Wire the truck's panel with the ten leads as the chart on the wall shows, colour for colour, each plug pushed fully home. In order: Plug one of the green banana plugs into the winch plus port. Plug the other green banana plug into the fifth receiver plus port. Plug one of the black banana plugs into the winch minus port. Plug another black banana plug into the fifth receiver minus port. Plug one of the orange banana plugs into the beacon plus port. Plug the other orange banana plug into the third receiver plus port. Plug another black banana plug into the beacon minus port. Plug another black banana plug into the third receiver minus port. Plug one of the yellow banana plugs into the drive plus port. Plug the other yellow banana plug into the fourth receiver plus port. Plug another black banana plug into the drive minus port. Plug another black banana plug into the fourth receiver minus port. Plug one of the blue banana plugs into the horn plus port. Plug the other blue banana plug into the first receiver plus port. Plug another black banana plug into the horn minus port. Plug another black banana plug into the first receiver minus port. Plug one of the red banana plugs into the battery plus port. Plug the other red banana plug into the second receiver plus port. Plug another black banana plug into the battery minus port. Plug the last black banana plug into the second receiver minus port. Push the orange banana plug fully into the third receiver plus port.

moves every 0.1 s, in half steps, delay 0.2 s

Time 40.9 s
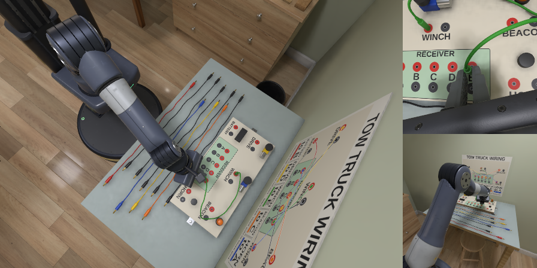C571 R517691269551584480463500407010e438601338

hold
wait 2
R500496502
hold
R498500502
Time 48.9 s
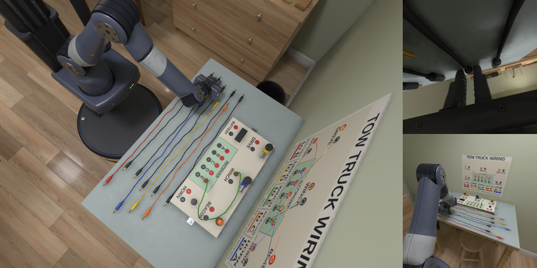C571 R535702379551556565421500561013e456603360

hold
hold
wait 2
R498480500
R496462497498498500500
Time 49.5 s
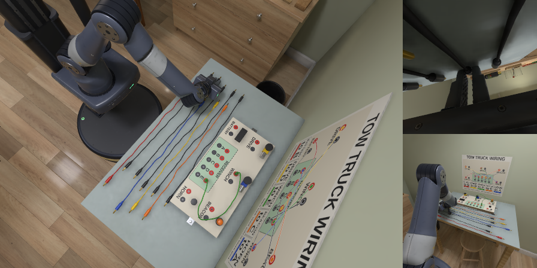C571 R535702379551556565421500561010e456603360

R496444483490492499500
R497434465480486497500
R498430447470478496500
R497428435462472495500
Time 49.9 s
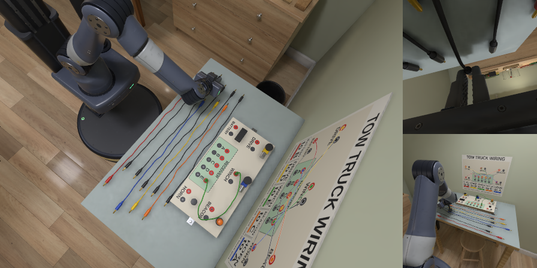C571 R535694377548559564419504558010e452600361

R496436427458470494500
R497446425458470494500
R497460421458470494500
R498470419458470494500
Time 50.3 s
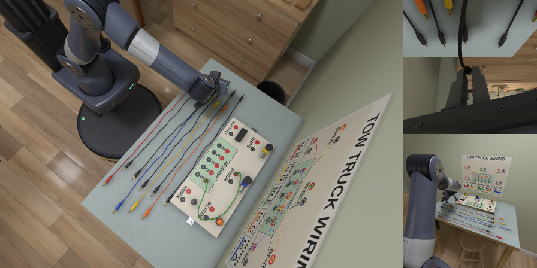C571 R535680362539575554409521536010e445594361

R498482415458470494500
R498492415458472494500
R498498413458472494500
R501498411458470494500
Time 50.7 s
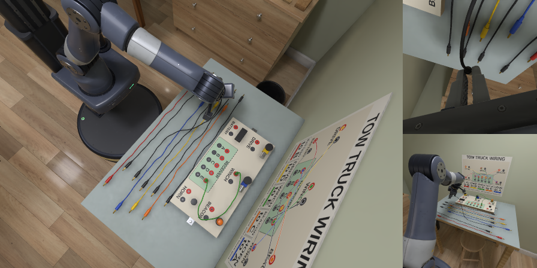C571 R534674344532587537405532507010e444595359

R501498411458470494500
R499498411456470494500
R498500413456470494500
R498498413458472494500
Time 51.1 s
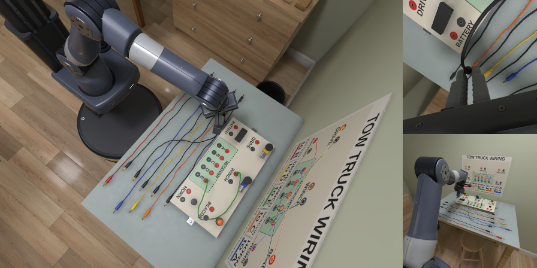C571 R535674324530594515409533475010e446596356

R499498411458472494500
R499498411456470494500
R499502411456470494500
R497508411458470494500
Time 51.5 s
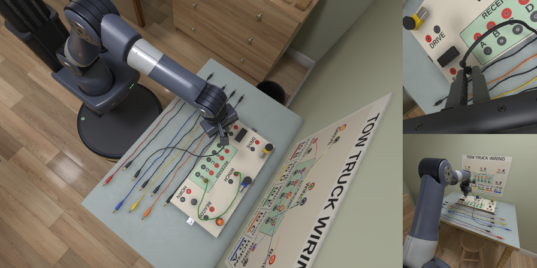C571 R535674305533594492419524446010e446597354

R495524410463474493500
R495542410467478493500
R497560421474484496500
R502568432484488498500
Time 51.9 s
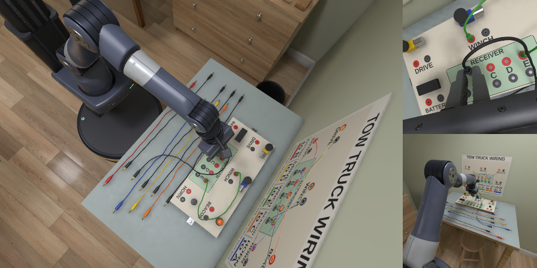C571 R534678285541587473434508426010e445599349

R518550446492494497500
R535526457496498497500
R535510469
R525504479
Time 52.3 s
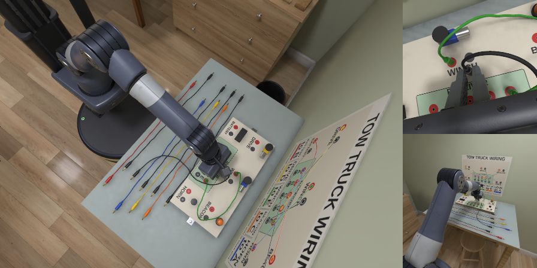C571 R537689271545583467440501420010e450607341

R511500492
hold
hold
hold
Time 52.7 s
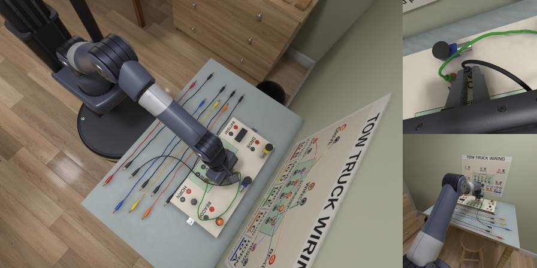C571 R542691267545583467440500420010e454613337

hold
R498498500
hold
hold
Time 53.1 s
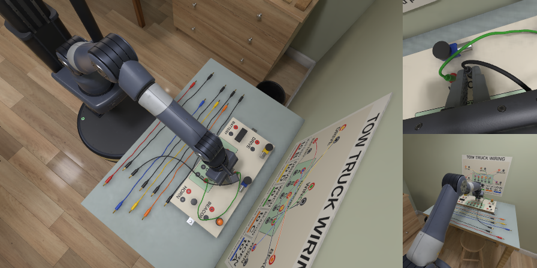C571 R542691267545583467440500420010e454613337

hold
hold
hold
R500498502
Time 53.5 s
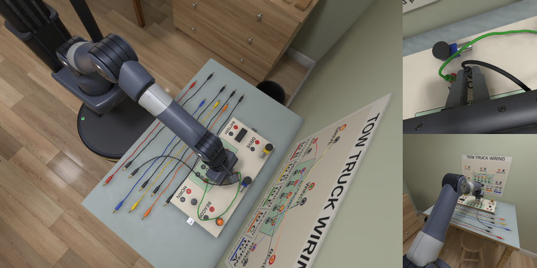C571 R542691267545583467440500420010e454613337

hold
R500500500
R498504500
R498506500
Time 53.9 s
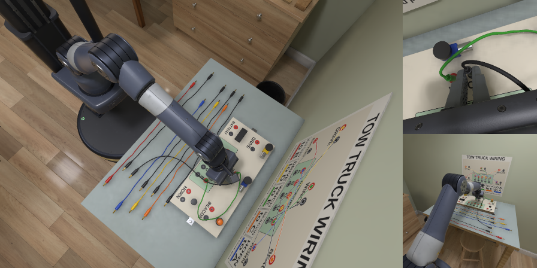C571 R542691267545583467440500420010e454613337

R498506502
R498506502
R498506502
R498510502
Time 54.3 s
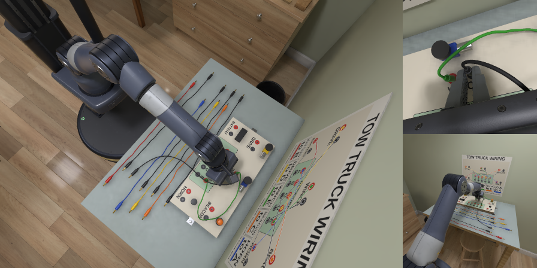C571 R542692267545583466440500420010e454614337

R498514502
R498518502502500502500
R498520502
R498522502503500505500
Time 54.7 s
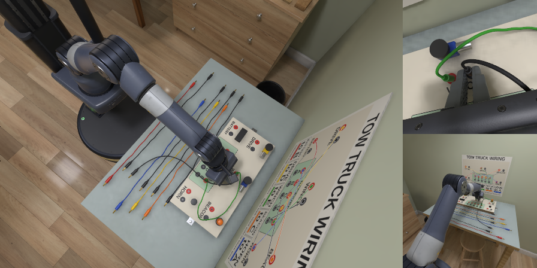C571 R542694267545582466440500420011e455614337

R498526502
R496530501
R496532501505500507500
R498530502
